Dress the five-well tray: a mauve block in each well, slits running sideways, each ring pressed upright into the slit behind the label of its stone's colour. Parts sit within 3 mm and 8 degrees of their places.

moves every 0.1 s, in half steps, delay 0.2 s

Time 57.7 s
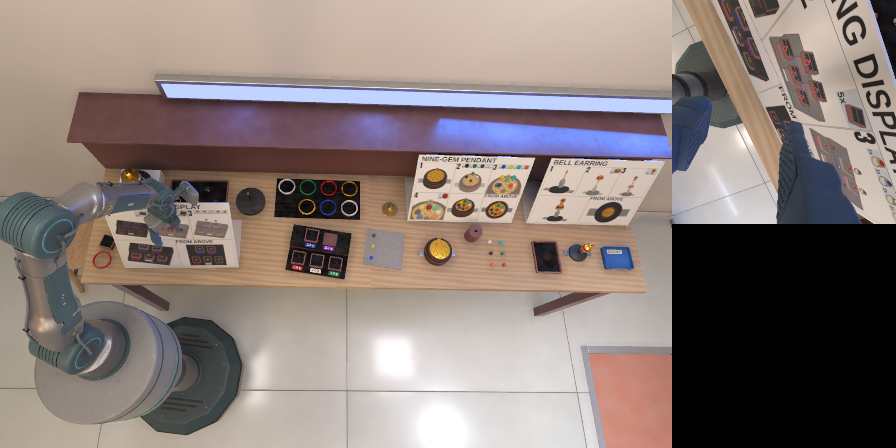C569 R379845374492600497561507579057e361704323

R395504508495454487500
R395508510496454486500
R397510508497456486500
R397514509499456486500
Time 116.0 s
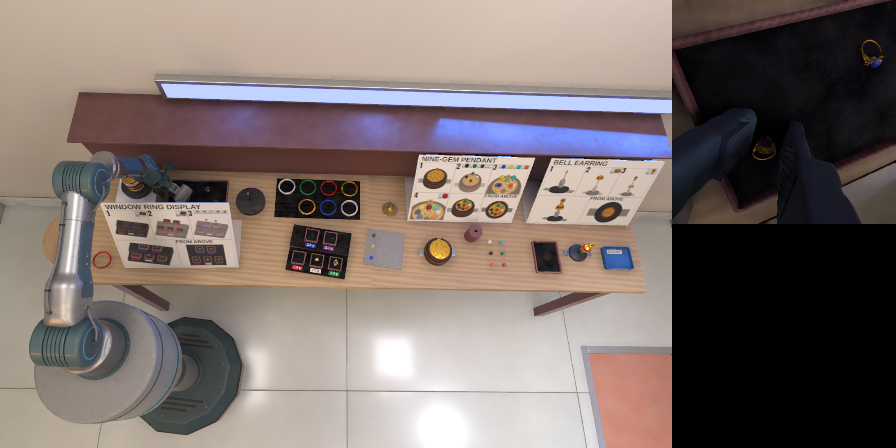C569 R366906427527596498583476449024e346764375

R501498497498502497500
R501498497498500497500
hold
hold
hold
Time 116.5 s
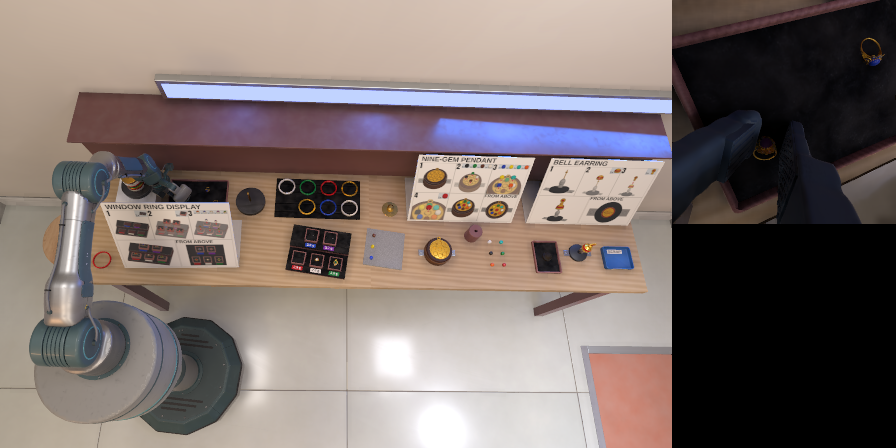C569 R366906427528596497582474449020e345764375

hold
R500498500498500497497
R500498500496502493500
hold
hold
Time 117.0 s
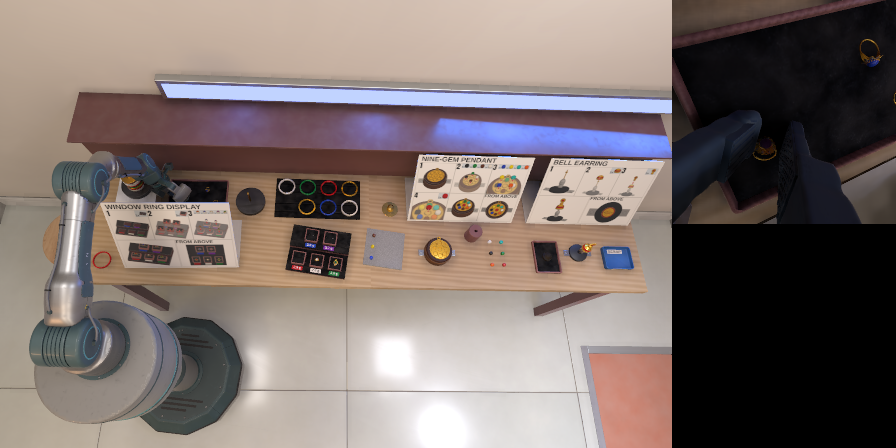C569 R366906427530595495581472449018e345765375

R501496497
hold
hold
hold
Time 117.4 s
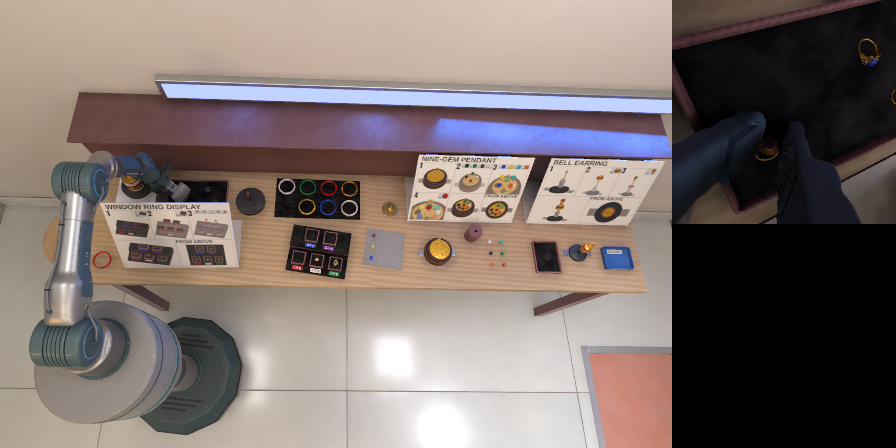C569 R366906427532595495581470449017e344766375

hold
R501498497500500496497
R501500497499500494500
R499500498498500497500
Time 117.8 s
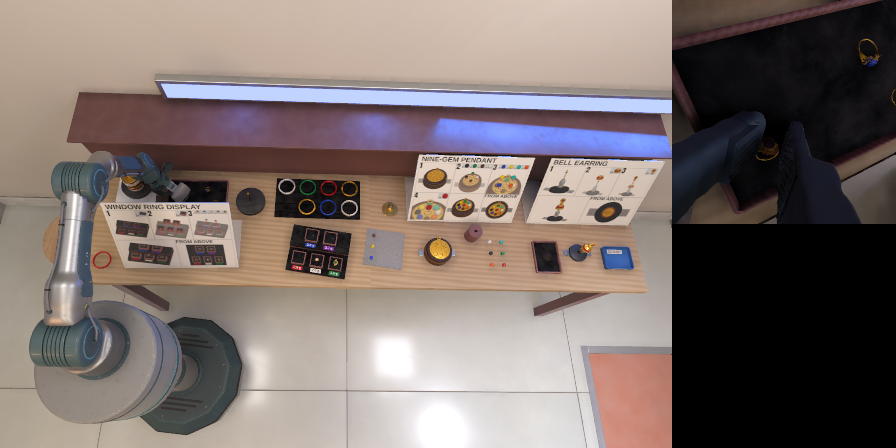C569 R366906427532595495580470449017e344766375

hold
hold
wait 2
R501496497500500500495
hold
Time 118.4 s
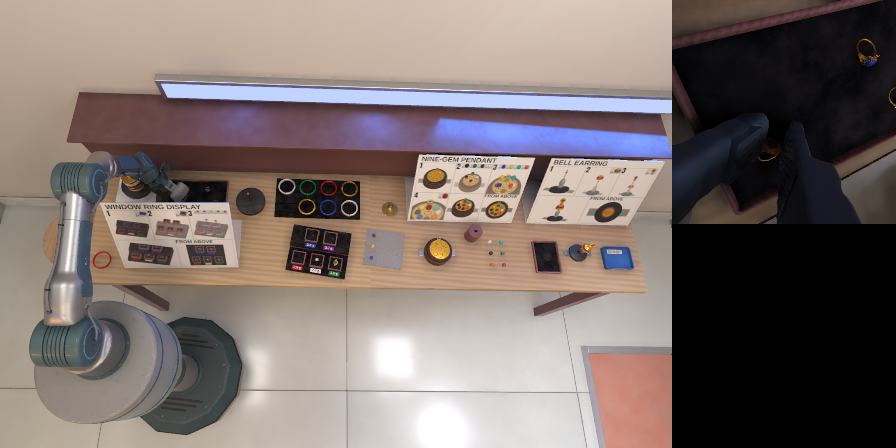C569 R366906427534594493580468449015e343767376

R501496497
R501496497
hold
hold
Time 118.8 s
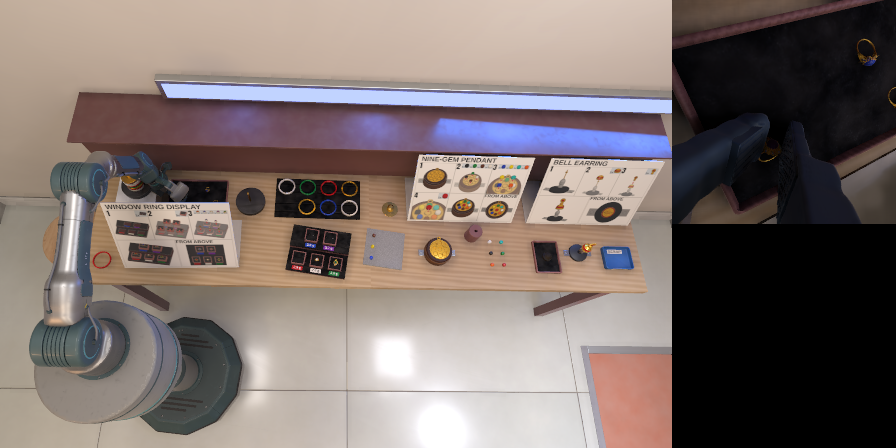C569 R366906427534594493580467449014e343766376

hold
hold
R501482497
R503462498
R514438496504500502500
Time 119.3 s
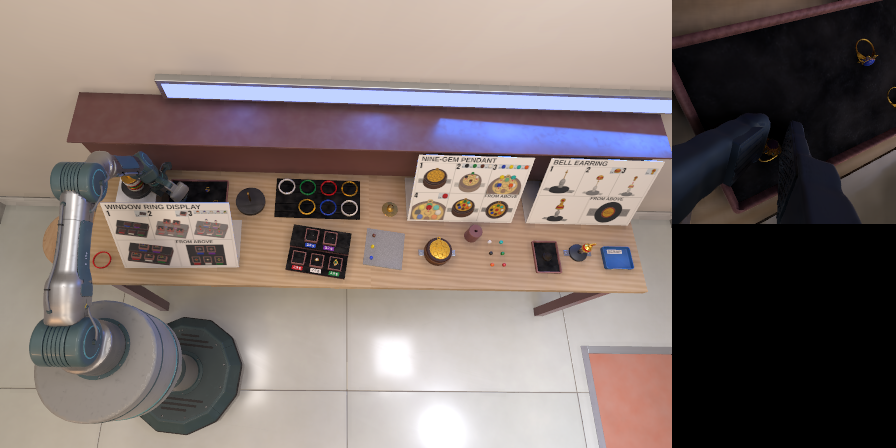C569 R366905427534594493580467449014e343766376

R529424495505500504500
R551416496510502506500
R566416494514502508500
R573414494517502509500
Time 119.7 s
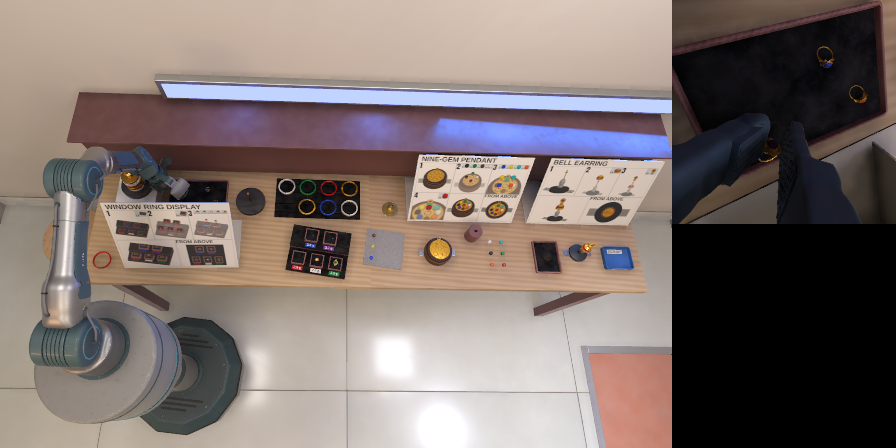C569 R370892426532595497581471448014e345756372

R573414493516502507500
R574414494518502503500
R575414495520500502500
R577418494522500500500
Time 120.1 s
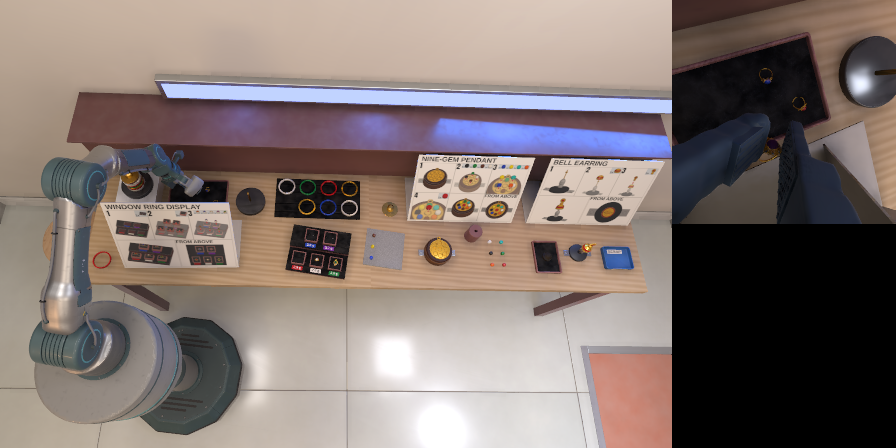C569 R386874426527596508581482444014e356739362

R583424492522500500500
R591436486523502499500
R598450481523504499500
R602468476523508499500
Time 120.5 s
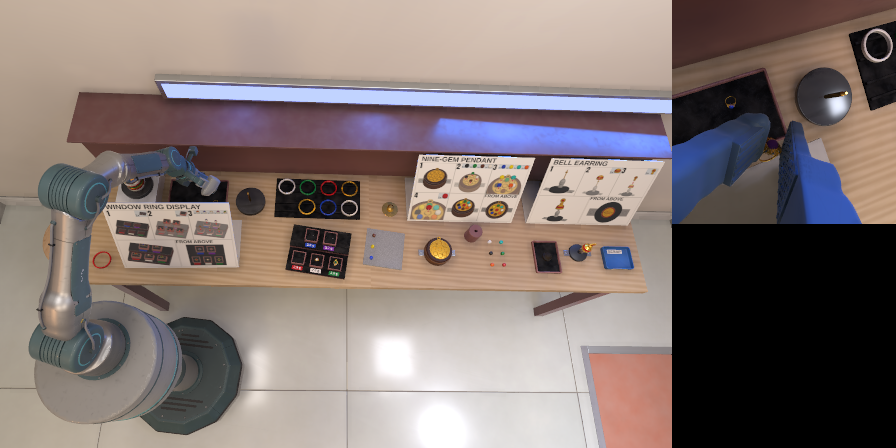C569 R403858424526594523581492442014e365726350

R603482476524510500500
R589492475523510497500
R576496477519508498500
R567500479517508498500
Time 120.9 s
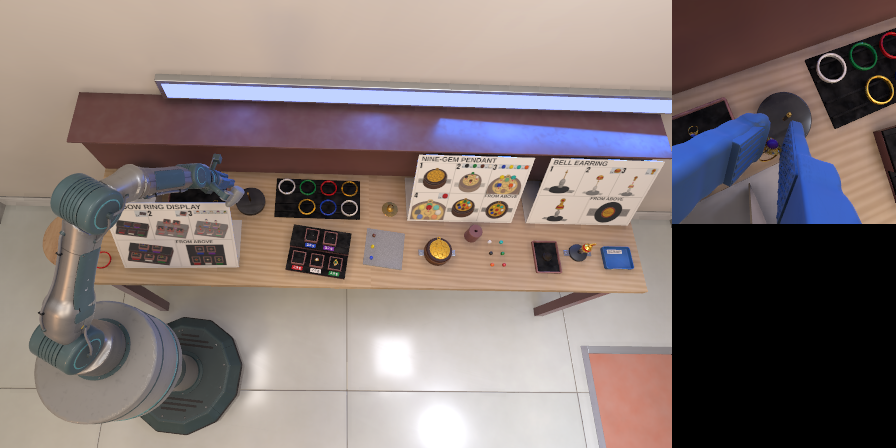C569 R425852419528588538578503437014e376722342

R578504476520508498500
R595510467523510495500
R604516460525508491500
R604520460524506489500
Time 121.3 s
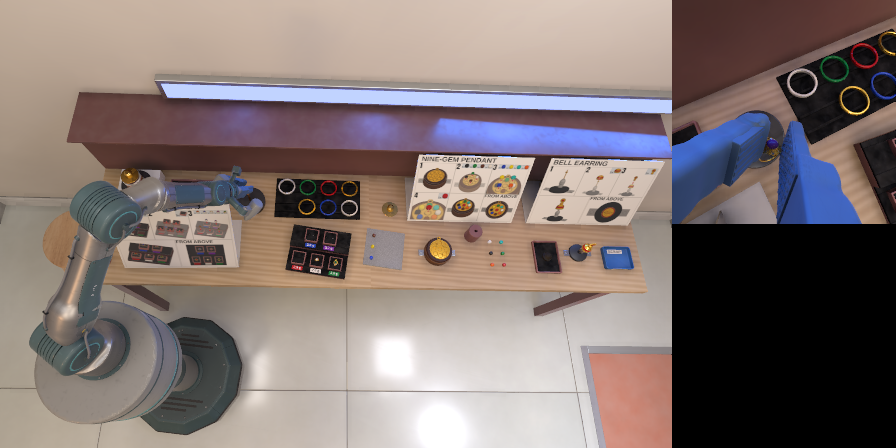C569 R441854414530582548574511434014e385723338

R600526457522506487500
R598532456521506484500
R596536455519504482500
R592540454516504482500
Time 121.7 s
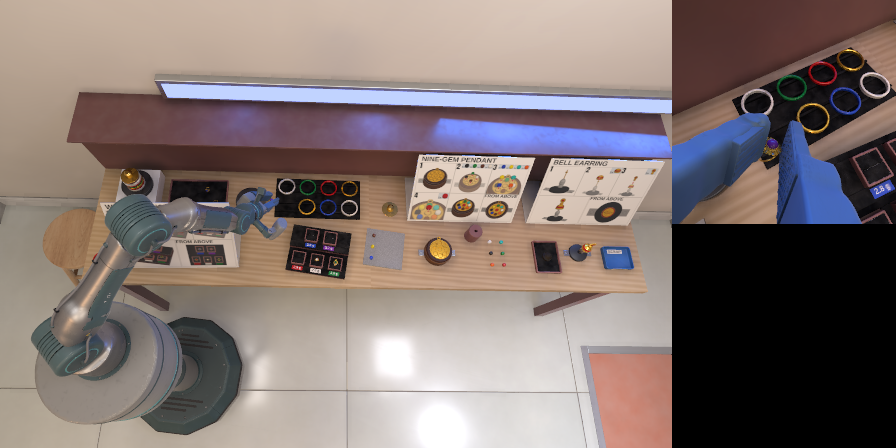C569 R464859405539570560572517433013e400731333

R588546453514504481500
R587550454512504479500
R587552453512504476500
R585550452511506474500
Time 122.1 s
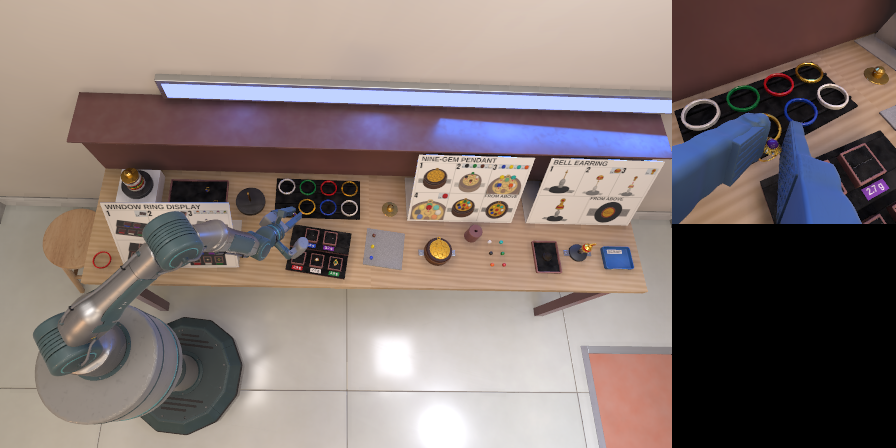C569 R484869396548558566573515433013e415744329

R584552451511506471500
R584550452509506470500
R574544458509506472500
R558534467507504475500
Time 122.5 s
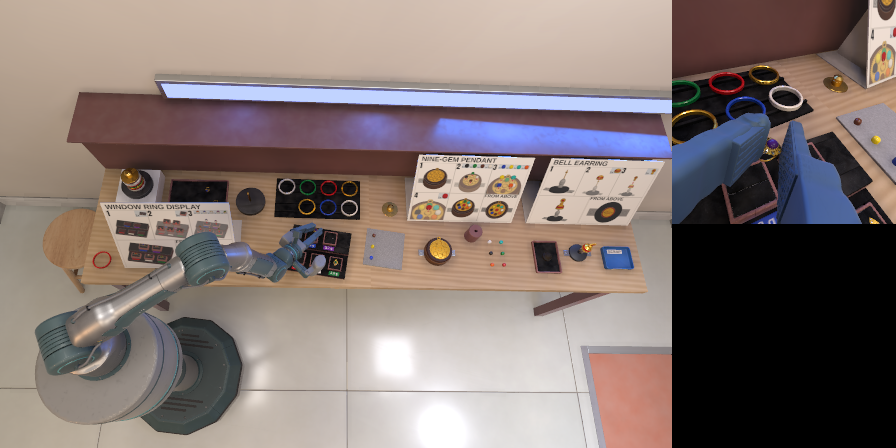C569 R502881386560542568573507432013e427763324

R533520481505504486500
R510506493501502493500
hold
R496496499500500500500
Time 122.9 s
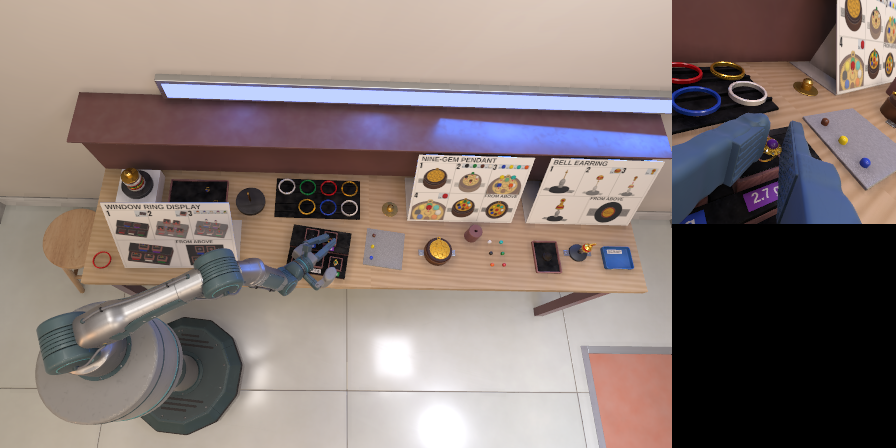C569 R513887380567530568571500430013e434780320

hold
hold
R500500508
R501504518
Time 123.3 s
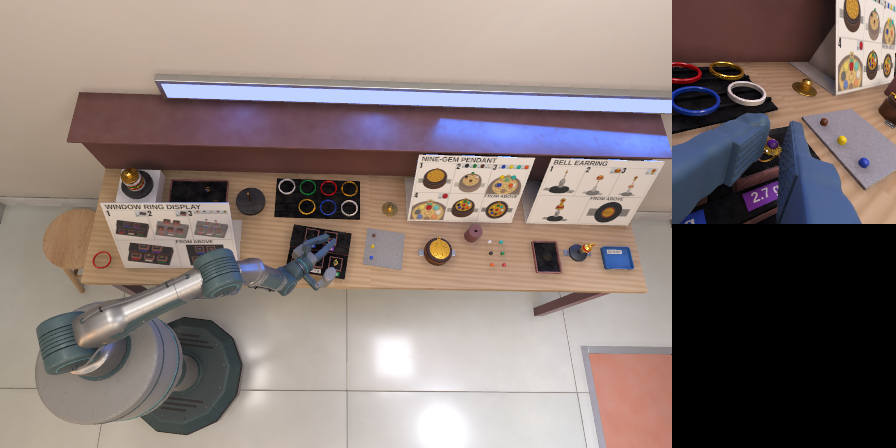C569 R513887380567530568571500430013e434781320

R500506523
R501504521500498500500
R500504514
R499504504
